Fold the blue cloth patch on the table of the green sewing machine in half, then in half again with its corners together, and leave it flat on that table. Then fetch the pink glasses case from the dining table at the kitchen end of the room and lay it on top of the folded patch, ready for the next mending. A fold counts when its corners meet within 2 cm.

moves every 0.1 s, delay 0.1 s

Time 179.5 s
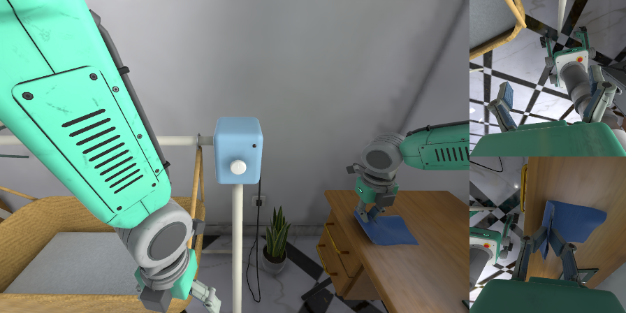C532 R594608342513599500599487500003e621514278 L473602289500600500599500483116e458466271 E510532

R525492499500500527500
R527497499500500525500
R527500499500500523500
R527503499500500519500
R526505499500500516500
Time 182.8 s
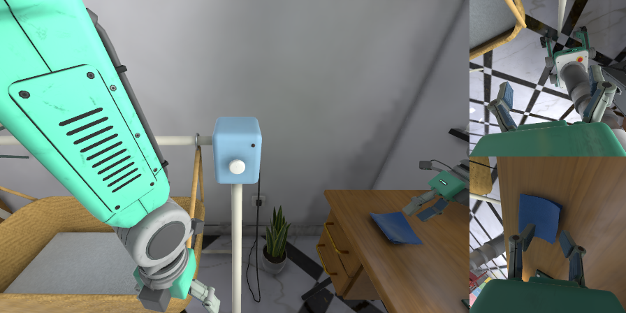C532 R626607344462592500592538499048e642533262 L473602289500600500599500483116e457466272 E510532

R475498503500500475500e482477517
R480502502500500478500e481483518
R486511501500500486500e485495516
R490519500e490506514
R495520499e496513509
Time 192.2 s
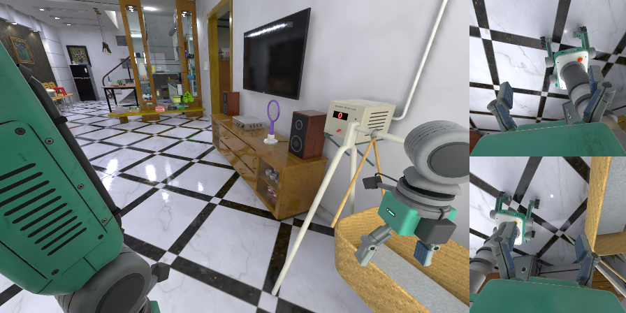C525 R571579311500600500600500500095e639504264 L463605283500600500600500500116e451469263 E500524

B501505511
B502502505
B507502506
B515505512
B524509519
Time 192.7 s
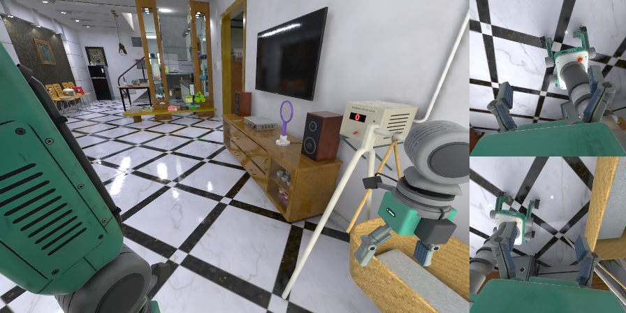C524 R571579311500600500600500500095e638504265 L463605283500600500600500500116e451470264 E500524

B533512527
B541515534
B548518540
B553520544
B558522549
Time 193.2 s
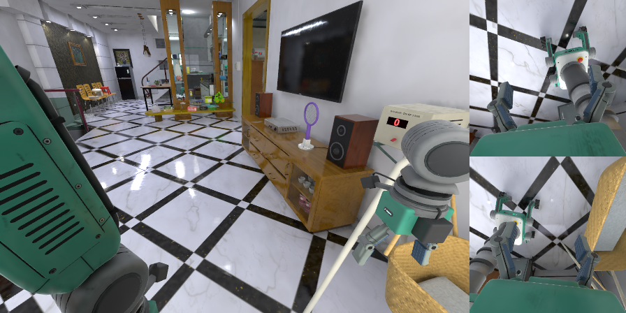C525 R570580311500600500600500500095e636503266 L462605283500600500600500500116e449470264 E500524

B562523553
B565525556
B567526557
B568526558
B567526558
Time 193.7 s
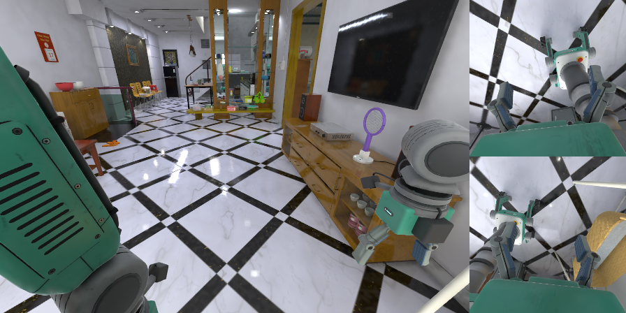C525 R570580311500600500600500500095e636503265 L462605283500600500600500500116e449469264 E500524

B566526557
B563525554
B560523551
B555520547
B549518542
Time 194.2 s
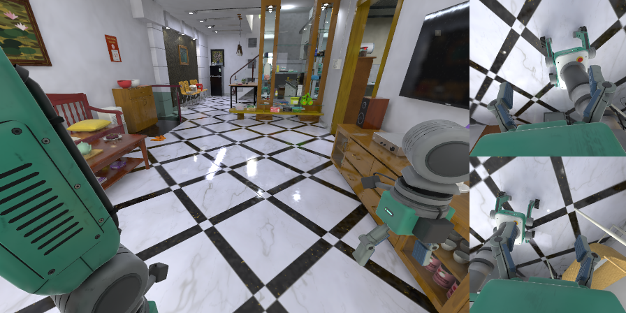C525 R570579311500600499600500500095e637503265 L462605283500600500600500500116e450469263 E500524

B542515536
B535513530
B528510523
B519507516
B510503509
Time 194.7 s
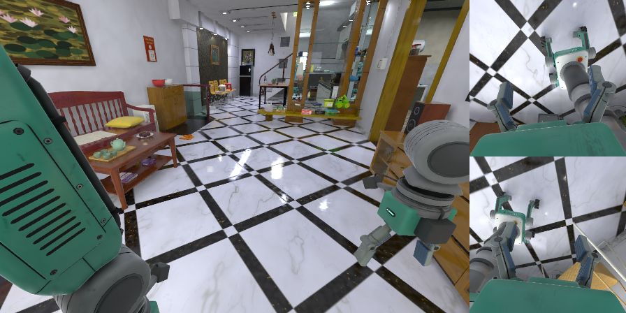C525 R571580310500600499600500500095e638504264 L463605283500600500600500500116e451469263 E500524

hold
hold
hold
hold
hold
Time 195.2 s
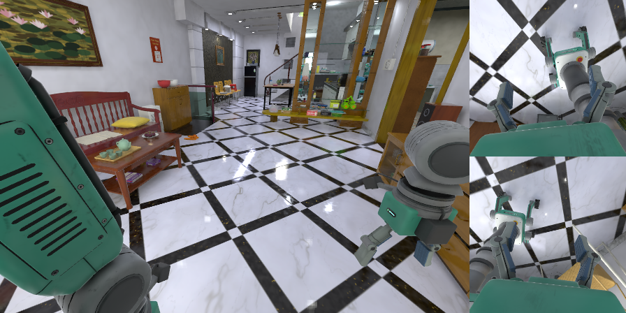C525 R571579311500600500600500500095e638504265 L463605283500600500600500500116e451469263 E500524

hold
hold
hold
hold
B501500500
B504500500
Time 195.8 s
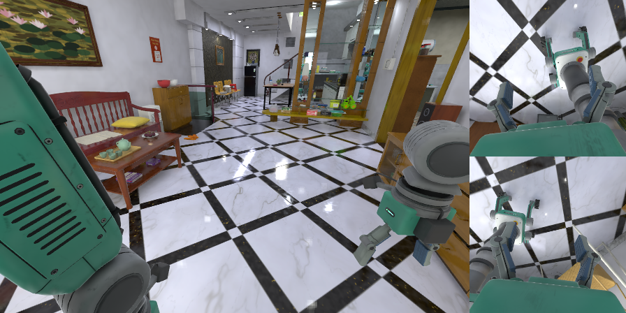C525 R571580311500600500600500500095e638504265 L463605283500600500600500500116e450469263 E500524

B508500500
B512500500
B516500500
B520499500
B524499499
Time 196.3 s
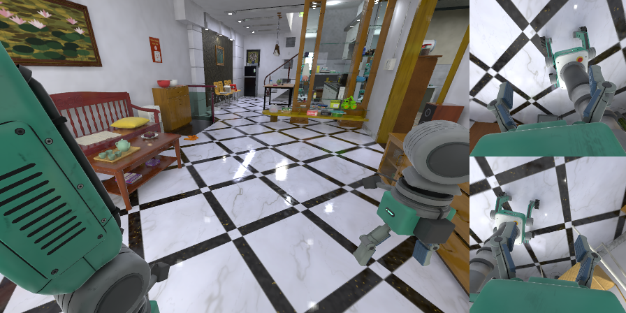C525 R571579311500600500600500500095e638504265 L463605283500600500600500500116e450470264 E500524

B529500499
B533500500
B537500500
B540500500
B543500499
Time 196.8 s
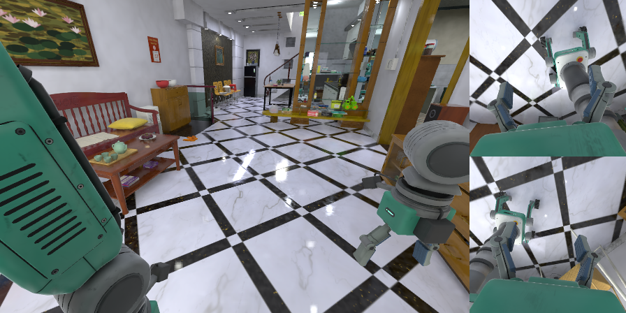C525 R571580311500600500600500500095e638504265 L463605283500600500600500500116e451470264 E500524

B547499499
B551499499
B554499500
B556499500
B559499499
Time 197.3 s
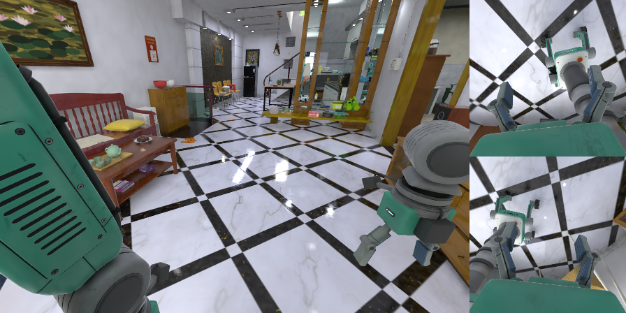C525 R571580311500600500600500500095e638504265 L463605283500600500600500500116e451469264 E500524

B562500499
B565500499
B567500499
B570499499
B572499499
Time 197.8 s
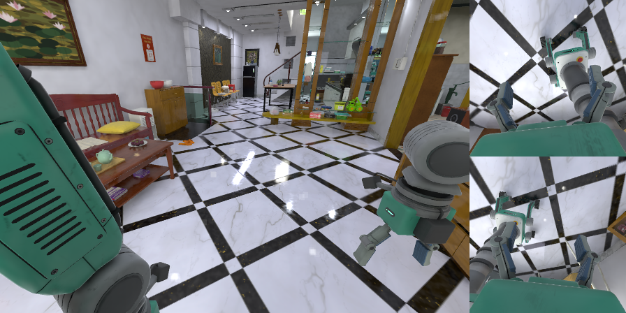C525 R571579311500600500600500500095e638504265 L463605283500600500600500500116e451469264 E500524

B573499499
B574499499
B576499500
B577499500
B578500499
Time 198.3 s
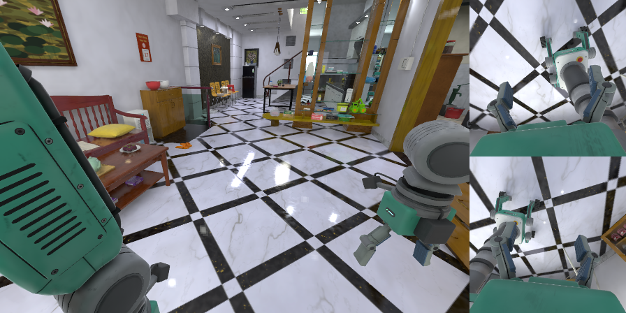C525 R571579311500600500600500500095e638504265 L463605283500600500600500500116e451469264 E500524

B579499499
B579499499
B579499499
B579499499
B579499499
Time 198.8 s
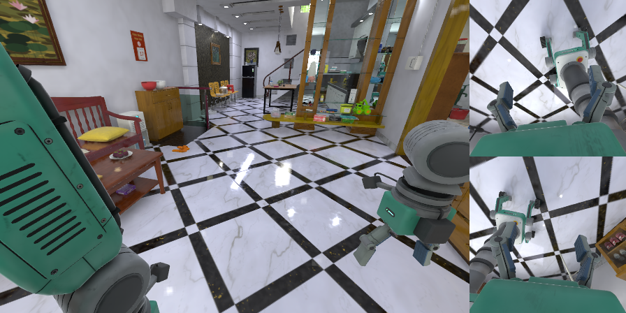C525 R571580311500600500600500500095e638504265 L463605283500600500600500500116e451469263 E500524

B579499499
B578500499
B576499499
B575499499
B575499499
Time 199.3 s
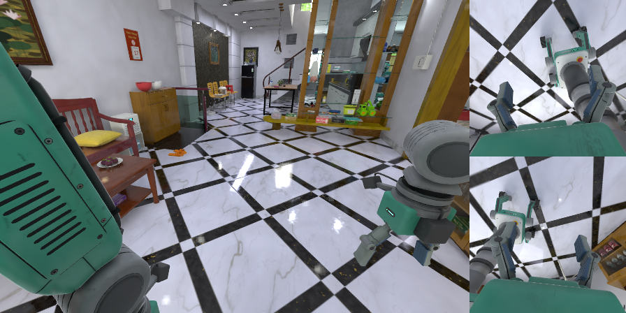C525 R571580311500600500600500500095e638504264 L463605283500600500600500500116e450469263 E500524

B573500499
B572499499
B569499499
B567499500
B565500500
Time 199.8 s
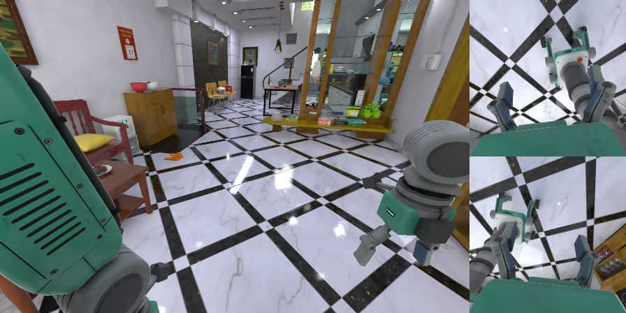C525 R571580311500600500600500500095e638504264 L463605283500600500600500500116e451469263 E500524

B562500499
B559499499
B557499499
B554499499
B550500499
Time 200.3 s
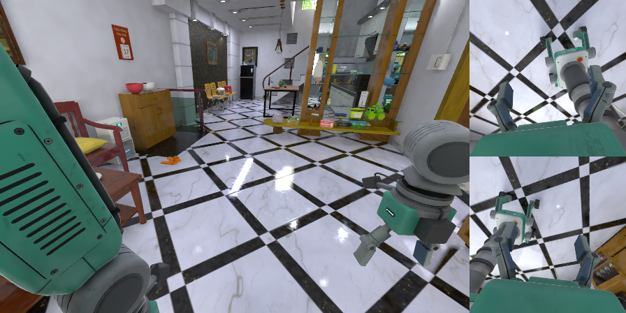C525 R571579311500600500600500500095e638504265 L463605283500600500600500500116e451469263 E500524

B547500500
B543500500
B540499500
B536499499
B533500499
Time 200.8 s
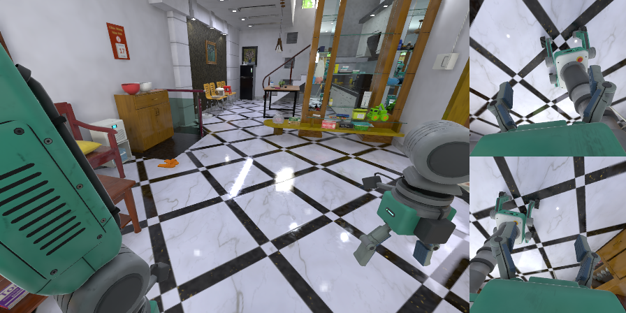C525 R571579311500600500600500500095e638504264 L463605283500600500600500500116e451469263 E500524

B528500500
B524500500
B520500500
B517500500
B512500500
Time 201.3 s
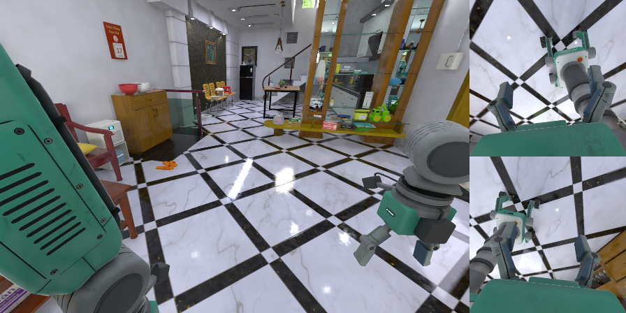C525 R571580311500600500600500500095e638504265 L463605283500600500600500500116e450469263 E500524

B508500500
hold
B502500500
B504500500
B509500500
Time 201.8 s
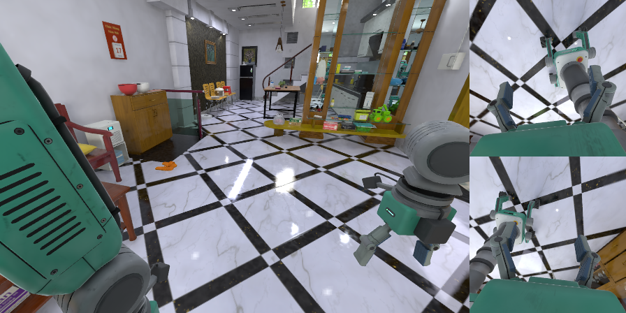C525 R571579311500600500600500500095e638504265 L463605283500600500600500500116e451469263 E500524

B514499500
B518499500
B522500499
B526500499
B530500500
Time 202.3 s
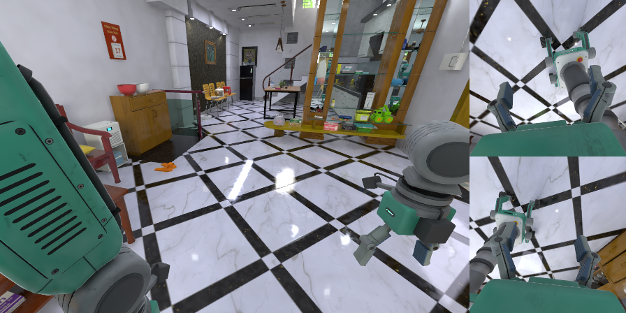C525 R571580311500600500600500500095e638504265 L463605283500600500600500500116e450470264 E500524

B533500500
B537500500
B541499500
B545499500
B549499499
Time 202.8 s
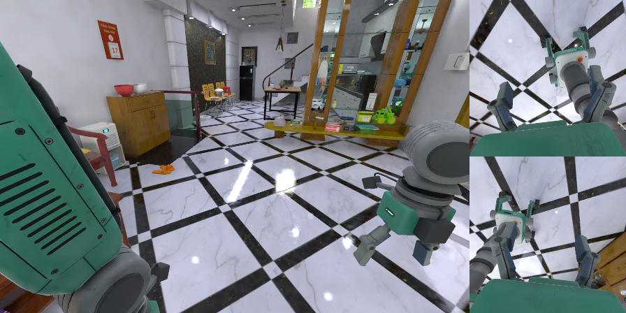C525 R571579311500600500600500500095e638504265 L463605283500600500600500500116e451470264 E500524

B552500499
B555500499
B558500500
B561499500
B563499500
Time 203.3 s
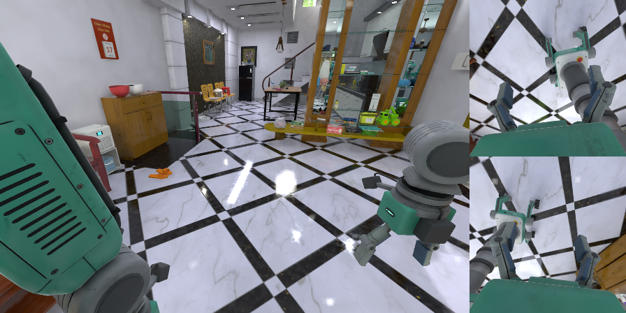C525 R571579311500600500600500500095e638504265 L463605283500600500600500500116e450470264 E500524

B566499499
B568499499
B570499499
B572500500
B574500500
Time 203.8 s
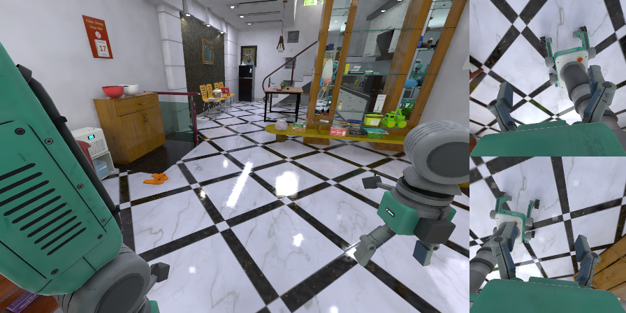C525 R571580311500600500600500500095e638504265 L463605283500600500600500500116e451469264 E500524

B576499499
B576499499
B577499500
B578499500
B579499499
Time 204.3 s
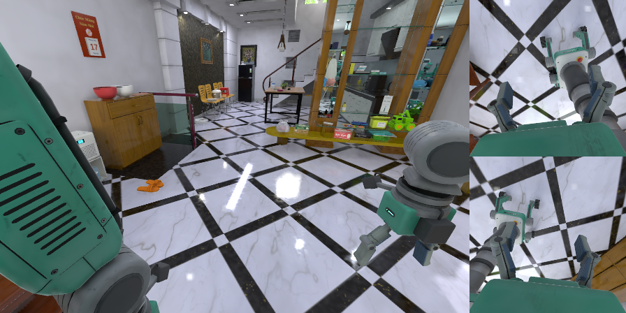C525 R571580311500600500600500500095e638504265 L463605283500600500600500500116e450469263 E500524

B579499499
B579499499
B579499500
B579500500
B579500499
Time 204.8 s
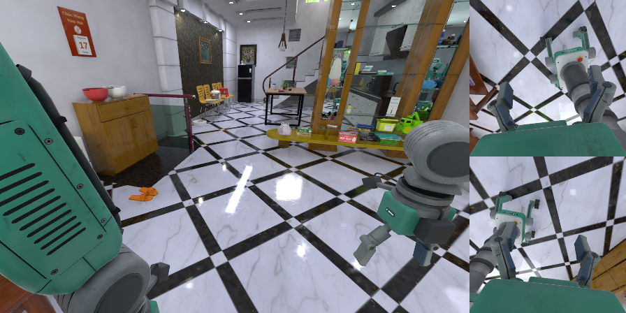C525 R571580311500600500600500500095e638504265 L463605283500600500600500500116e450469263 E500524

B578499499
B577499499
B575499500
B573499500
B571499499
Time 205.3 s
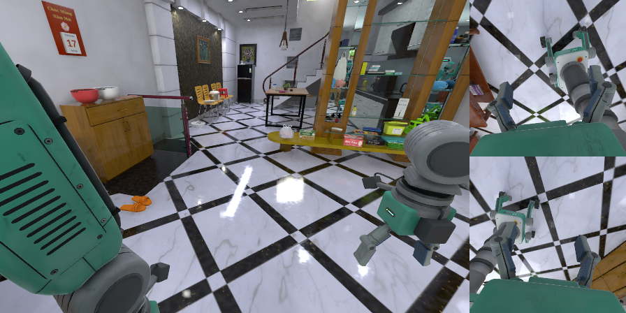C525 R571580311500600500600500500095e638504265 L463605283500600500600500500116e450469263 E500524

B570500499
B568500499
B566499500
B563499500
B560499500
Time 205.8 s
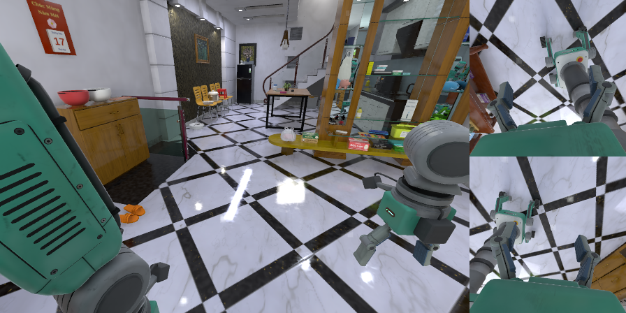C525 R571579311500600500600500500095e638504265 L463605283500600500600500500116e451469263 E500524

B557500499
B555499499
B551500500
B548499500
B544500500
